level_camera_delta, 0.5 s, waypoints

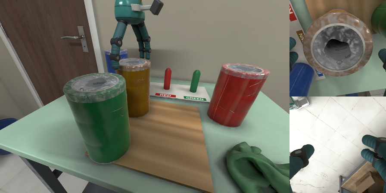R 438 6 -129, 0 100 0, 93 0 37, 70, tips 0 -44 146, 12 43 146, -12 43 147. L -36 74 353, 0 100 -1, -53 -1 -85, 121, tips 0 70 146, 12 -68 147, -12 -68 146. Base. Head 46 30. Camera 264, 0 50 87, 100 0 0

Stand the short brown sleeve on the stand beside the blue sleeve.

R500500500500500500499t500500499i500500500m500500500 L501534500500500500485t500493500i500510500m500510500 B499500500 E500500
